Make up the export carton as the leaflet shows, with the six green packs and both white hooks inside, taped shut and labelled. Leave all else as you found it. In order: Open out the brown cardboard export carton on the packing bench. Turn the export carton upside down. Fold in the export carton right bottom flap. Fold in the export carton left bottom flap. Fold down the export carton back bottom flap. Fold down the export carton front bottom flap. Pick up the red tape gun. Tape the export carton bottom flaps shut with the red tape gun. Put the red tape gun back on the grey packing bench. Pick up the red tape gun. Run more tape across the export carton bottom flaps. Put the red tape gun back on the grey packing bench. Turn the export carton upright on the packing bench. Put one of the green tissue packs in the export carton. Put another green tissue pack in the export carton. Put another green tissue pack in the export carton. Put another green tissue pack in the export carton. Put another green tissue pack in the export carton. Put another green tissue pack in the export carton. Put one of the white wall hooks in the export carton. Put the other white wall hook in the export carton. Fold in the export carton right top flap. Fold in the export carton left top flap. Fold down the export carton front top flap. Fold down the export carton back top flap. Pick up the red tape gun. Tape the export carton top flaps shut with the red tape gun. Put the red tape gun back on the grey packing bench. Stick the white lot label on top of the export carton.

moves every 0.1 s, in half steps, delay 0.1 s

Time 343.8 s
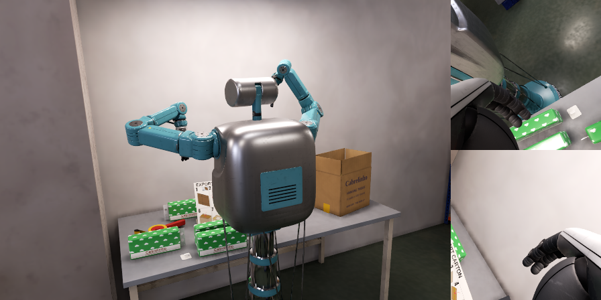C513 R549532669495600507436491577078t515500624i521593625m504593625e609545650 L433586621479591535452459578067t515494625i521413625m504412626e397549570

B500519500
B500514500
B500510500
hold
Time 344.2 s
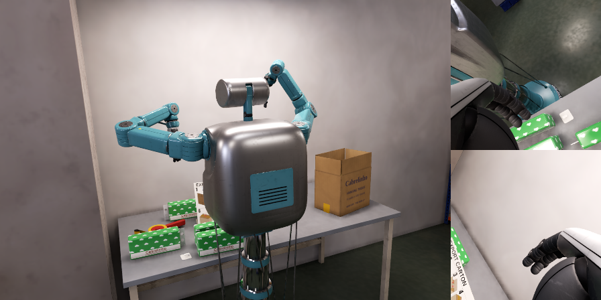C513 R540532666495600507436491577078t515500624i521593625m504593625e600545647 L425586618479591535452459578067t515494625i521413625m504412626e389549567

hold
hold
hold
hold
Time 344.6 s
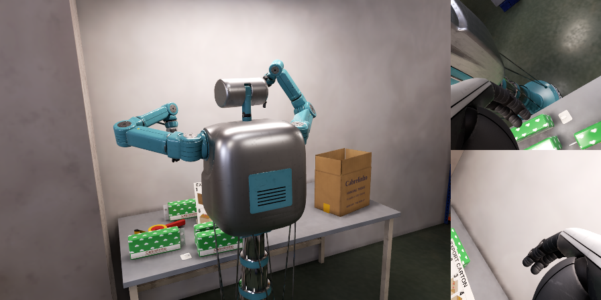C513 R540532666495600507436491577078t515500624i521593625m504593625e599545646 L424586617479591535452459578067t515494625i521413625m504412626e388549567

hold
hold
hold
R495514497t500497500i500503500m500503500e509500496 L497508501t500504500i500496500m500496500
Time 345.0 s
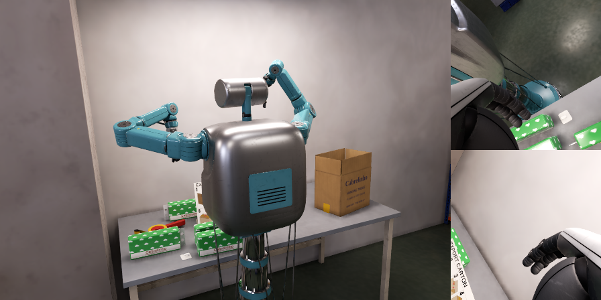C513 R540532665495600507436491577078t515500624i521593625m504593625e599545646 L424586617479591535452459578067t515494625i521413625m504412626e388549567

R483530494498502499500e520504492 L492518498500502500500t500509500i500491500m500491500
R472554488495504497500e526504488 L486532497
R462572483493506496500e527500487 L482542500498504499500
R456586480493508496500e521500488 L479550501498506499500
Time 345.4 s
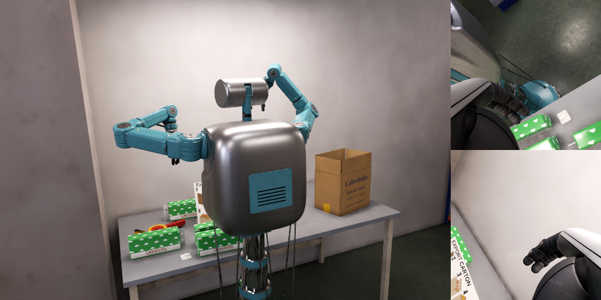C513 R536539664496600505437493578083t515497624i521596625m504596625e602546645 L423590617479591535453459578082t515502625i521405626m504405626e387551566

R454592479491508496500e507510499 L478552500498506499500
R454594481491506496500 L477554497498504499500
R452594480490506497500 L477554497500504500500
R452594480492508498500 L478554500500504500500
